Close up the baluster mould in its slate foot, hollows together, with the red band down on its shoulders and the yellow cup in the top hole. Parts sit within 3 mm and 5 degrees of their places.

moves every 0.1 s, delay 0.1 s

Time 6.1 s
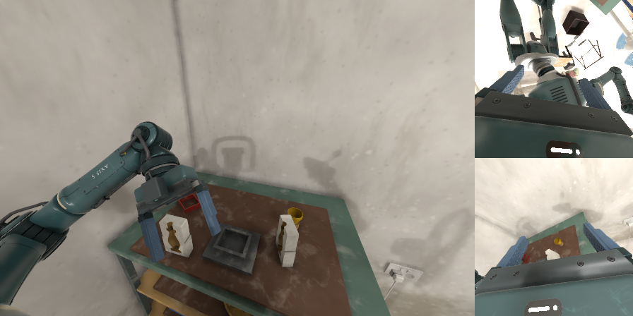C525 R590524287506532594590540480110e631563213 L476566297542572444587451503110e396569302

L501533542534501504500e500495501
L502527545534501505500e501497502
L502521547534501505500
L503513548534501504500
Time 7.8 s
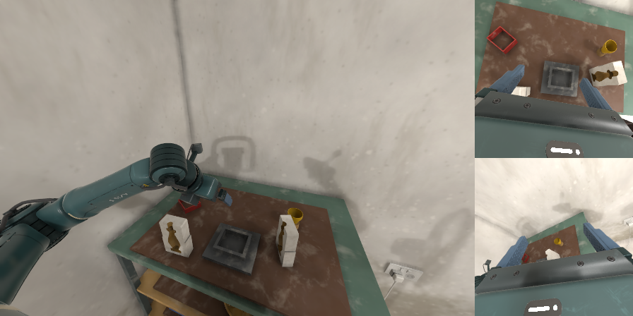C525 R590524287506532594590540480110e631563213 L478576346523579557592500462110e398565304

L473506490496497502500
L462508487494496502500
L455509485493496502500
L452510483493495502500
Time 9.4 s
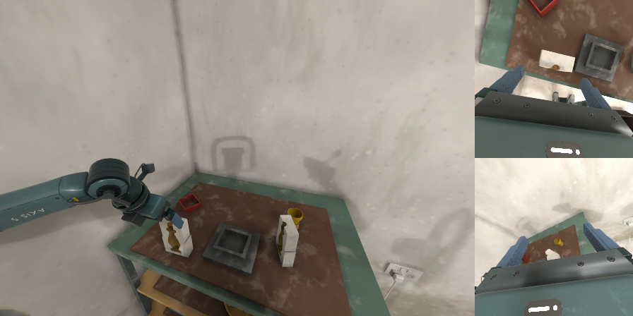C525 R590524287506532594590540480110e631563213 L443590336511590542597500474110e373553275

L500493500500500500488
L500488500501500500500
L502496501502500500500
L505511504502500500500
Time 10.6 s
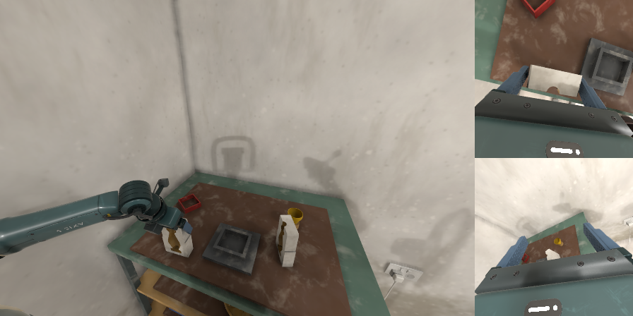C525 R590524287506532594590540480110e631563213 L447607345512589544597500474090e377562280

L500500500
hold
hold
L500500500
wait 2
R497504504499496500500
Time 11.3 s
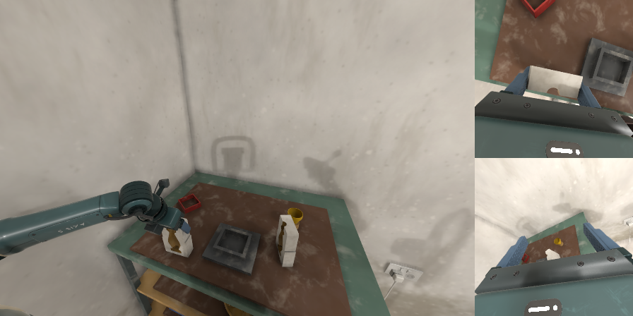C525 R590524287506532594590540480110e631563213 L447607345512589544597500474080e377562280

R493510510497491501500
R487519518494485501500
R481526525492479500500
R478531529490474499500
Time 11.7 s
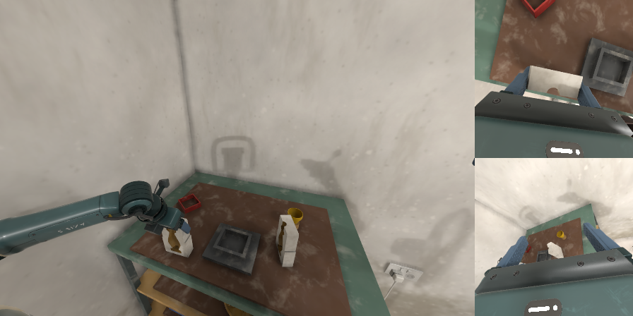C525 R585530293490538592591540493110e630567216 L447607345512589544597500474080e377562280

R476533530489471497500 L500499500
R476534530490470495500e496506526 L500494500
R477534530490470493500e492509540 L501486501
R477535530491469491500 L505473502501501500500
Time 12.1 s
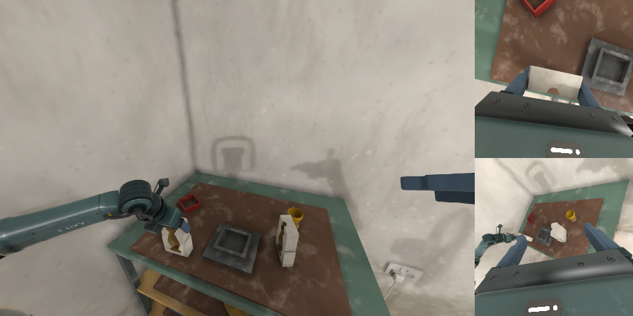C525 R575544306456553572589537527110e628571224 L447606345511589544597500474080e377562281

R478534528493469490500 L512464502e508497514
R479534527495469488500 L527471504500502500500
R480534527496468487500 L541483506500502500500
R481535529498468486500 L548493508500502500500
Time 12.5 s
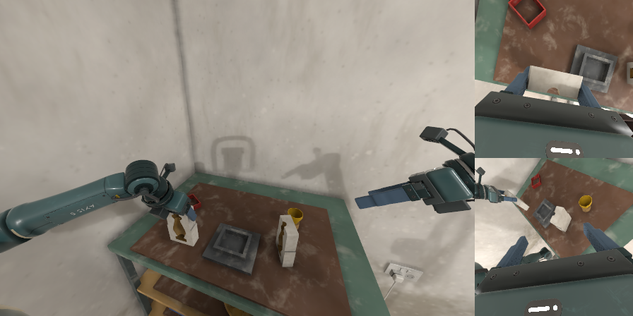C524 R566559319439568540573528563110e622574245 L455594346512589544596500472080e381563288

R482534529501468486500 L550495508501502500500
R483533528504468487500e475491538 L550496507
R484532528506469487500e477487533 L549496507501502499500
R486530527507470488500e476487530 L547496507
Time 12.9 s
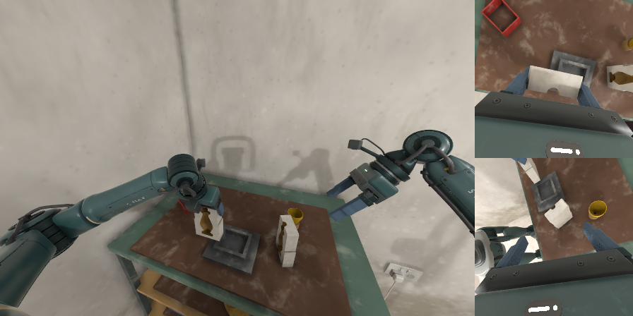C525 R558574331441580511538515591110e610572264 L477592350513589543595501470080e400570304

R487527525508473490500 L543497506500502500500
R489524516507479493500 L534500504
R490522508506484496500 L524504502
R492515503504492498500 L512506501500501499500
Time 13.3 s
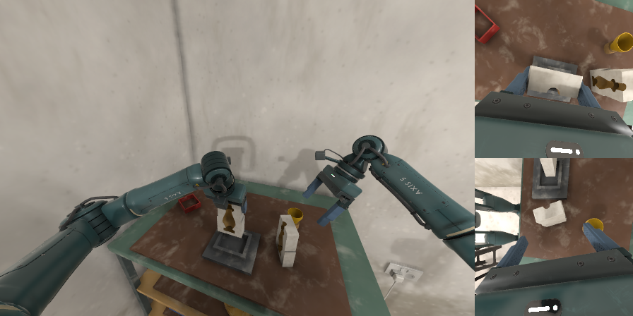C525 R552585340451587499503503600110e600568275 L494592352514589543595501468080e417571313

R495510500502497499500 L504507500
R497504499
hold
R500500500 L500499500
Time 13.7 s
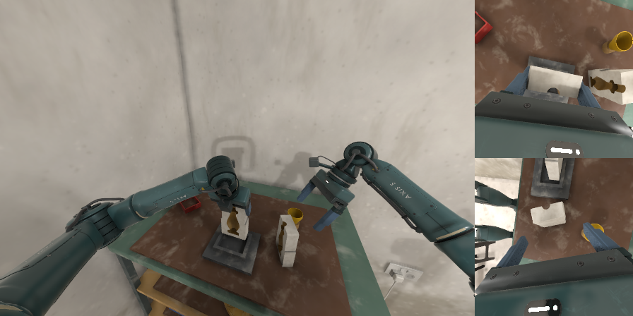C525 R550589341452588499498500600110e599569275 L496595353515589543594500467080e419573313

hold
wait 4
L500504497501499501500
L500509495
L500510496501499500500
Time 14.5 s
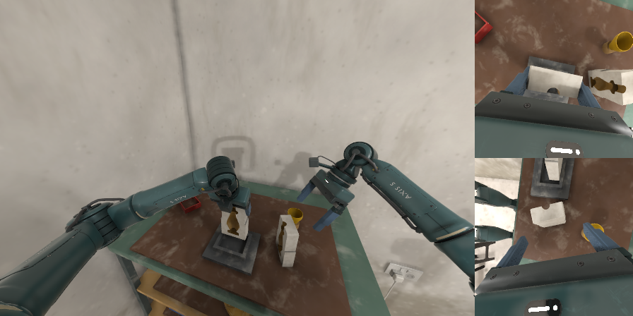C525 R550589341452588499498500600110e599569275 L496596352514589543595501468080e419573313

L499507499
L500507500
L500508500
L500508500
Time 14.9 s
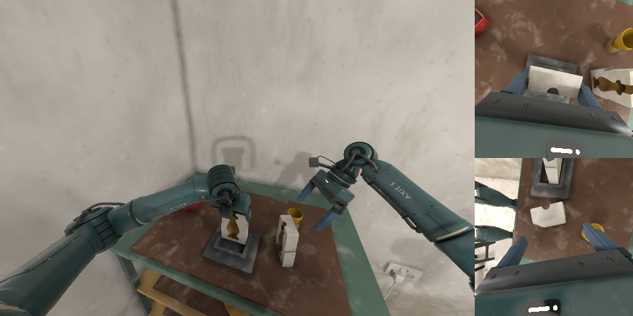C525 R550589341452588499498500600110e599569275 L496601352514589544595501468080e419576312

L500507500
L500506500
L500504500
L500503500
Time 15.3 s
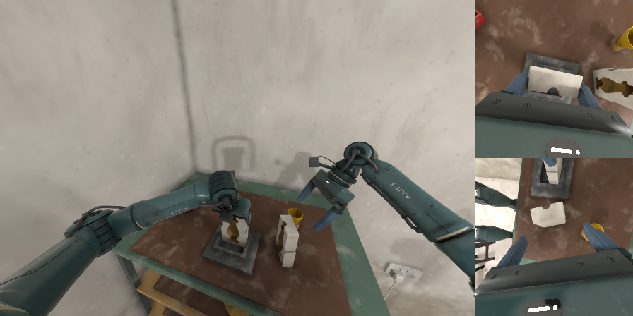C525 R550589341452588499498500600110e599569275 L496603352514589544595501468080e418577311

hold
L500503500500500501500
hold
R500500500500500500488 L501504500500500501530
R498502497500501501500 L501503500
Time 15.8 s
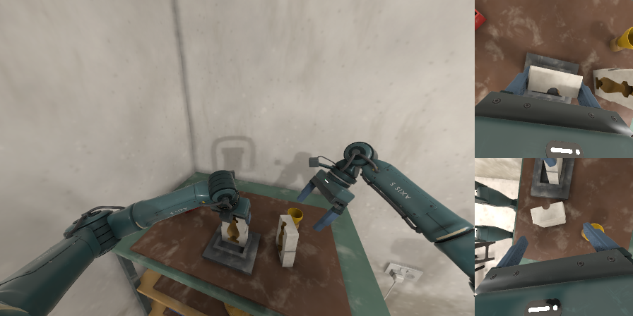C525 R550589341452588499498500600108e599570276 L496604352514589544595501468080e418577311

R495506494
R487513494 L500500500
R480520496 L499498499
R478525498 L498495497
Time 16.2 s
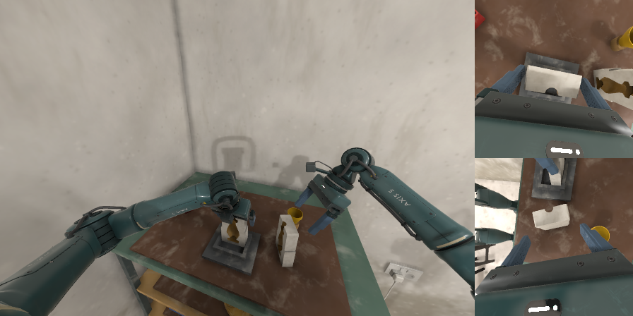C525 R546593339451587500499500600098e599572274 L496604352513589544595501468110e418577311

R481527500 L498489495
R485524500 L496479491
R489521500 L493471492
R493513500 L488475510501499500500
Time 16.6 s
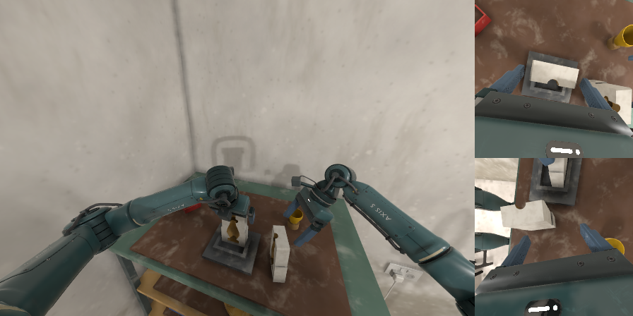C525 R539604338451587499499500600098e596578274 L495597349513589544595501468110e418575312

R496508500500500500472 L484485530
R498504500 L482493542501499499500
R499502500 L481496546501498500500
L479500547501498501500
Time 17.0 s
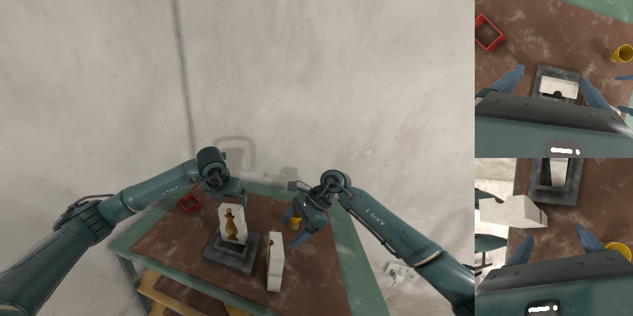C524 R537607338451587500499500600078e595580274 L488590362515588546595500470110e415570313

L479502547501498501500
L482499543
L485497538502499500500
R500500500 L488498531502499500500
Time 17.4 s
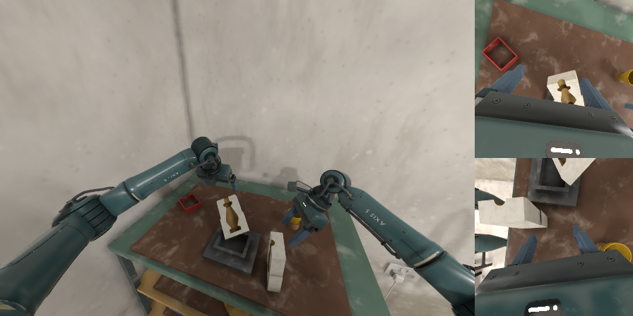C525 R537607338451587500499500600070e595580274 L480590381513588546596501472110e415567313

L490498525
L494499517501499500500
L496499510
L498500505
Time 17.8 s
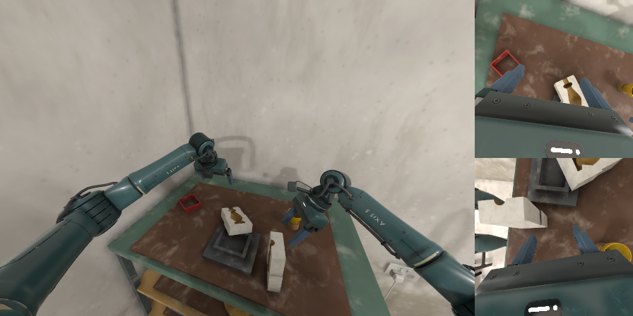C525 R537607338451587500499500600070e595580273 L476589390513587548596501473110e417566315

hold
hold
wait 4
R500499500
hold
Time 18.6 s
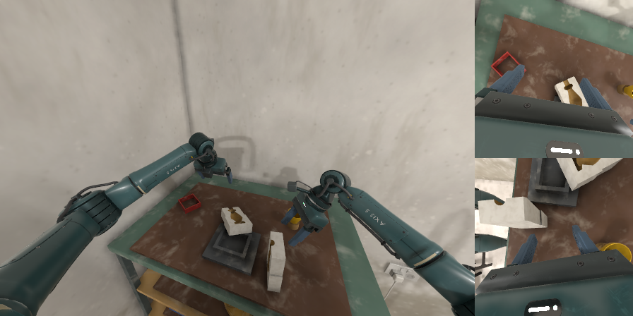C525 R537607338451587500499500600070e595580274 L476589391512587548596501473110e418565315

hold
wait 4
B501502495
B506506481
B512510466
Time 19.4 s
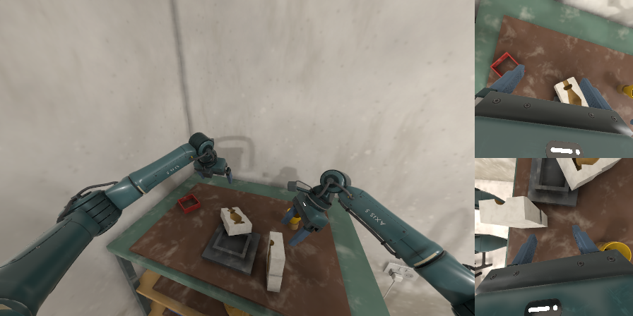C524 R537607338451587500499500600070e595580274 L476589391512587548596501473110e417565314

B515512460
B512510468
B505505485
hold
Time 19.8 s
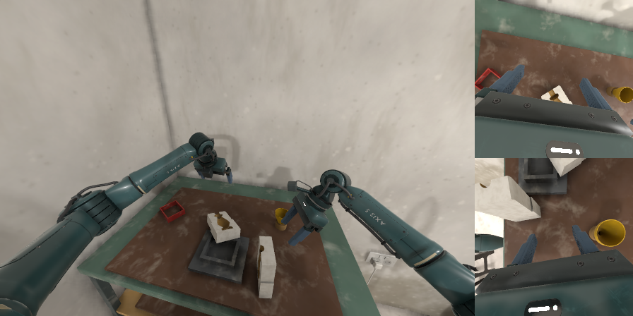C525 R537607338451587499499500600070e595580273 L476589391512587548596501473110e417565313

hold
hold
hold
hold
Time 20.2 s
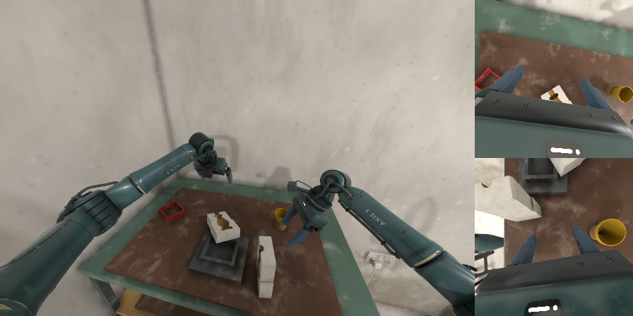C525 R537607338451587500499500600070e595580273 L476589391512587548596501473110e417565315

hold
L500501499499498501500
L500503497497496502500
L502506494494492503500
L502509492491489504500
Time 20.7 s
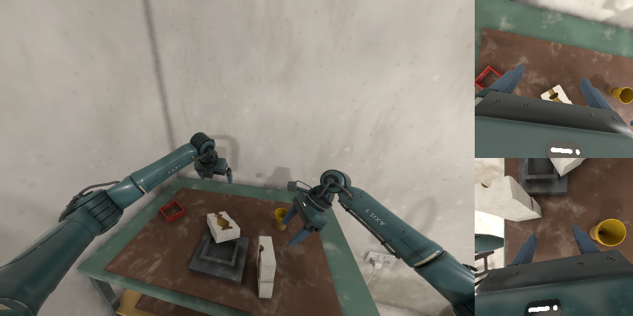C525 R537607338451587500499500600070e595580274 L476590390510588547597502476110e419565315

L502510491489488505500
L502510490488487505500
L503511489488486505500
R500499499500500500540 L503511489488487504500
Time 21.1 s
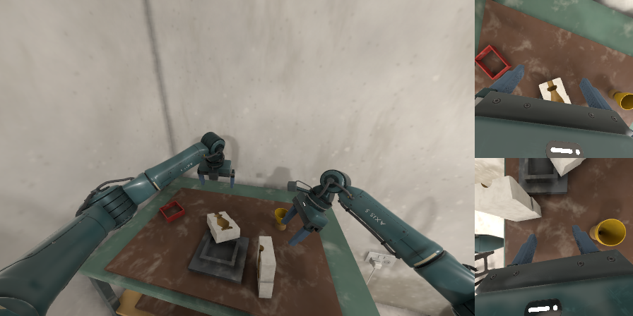C525 R537607338451587500499500600070e595580274 L477594386497594533600506493110e427564318

R499496496 L503510489487487503500
R498491492 L504510488487487503500
R497483486500501500500 L505510488487487502500
R496476479500502499500 L504509489487487501500
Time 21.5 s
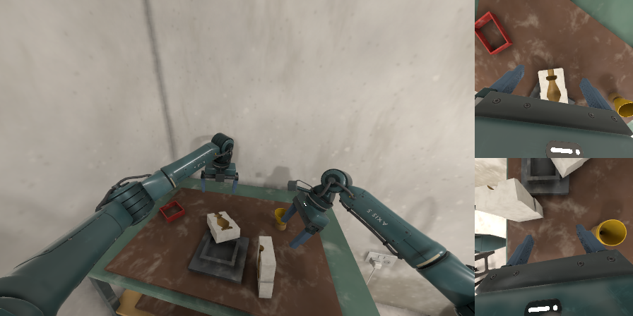C525 R536605336451587500499500600089e596580273 L478599381487598512599511512110e437562320

R494470474500502499500 L504509488487487501500
R493467472500502500500 L505510488487488501500
R493469472 L505511489487488500500
R493475476499501499500 L504511491488488499500
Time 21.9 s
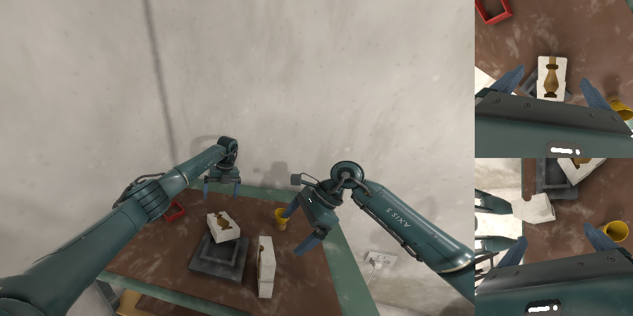C525 R534593326452588502502499600110e601577271 L480603376486598489595517528110e447561320

R492488483499501499500 L502511492490490498500
R491502491 L500510494492493498500
R492509496 L499510496495496499500
R494508499500500500500 L500509497498498500500
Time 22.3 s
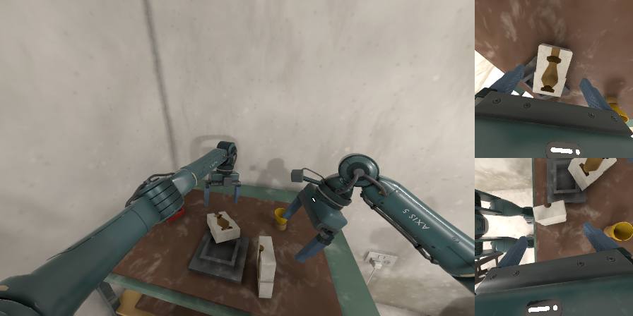C525 R531587318453588502504500600110e602576270 L481608372491596472590520539110e454559320

L500506498
hold
hold
L499505497500500499490
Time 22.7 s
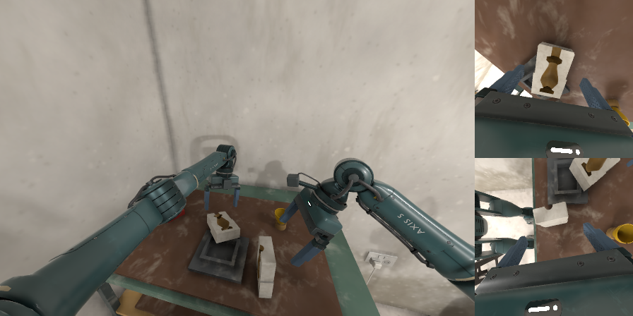C525 R529589318453588502504500600110e601577270 L481611372492595470589521540110e455560320

R500501500 L498512493501500498500
L496522489
L497529487501499498500
L498530488
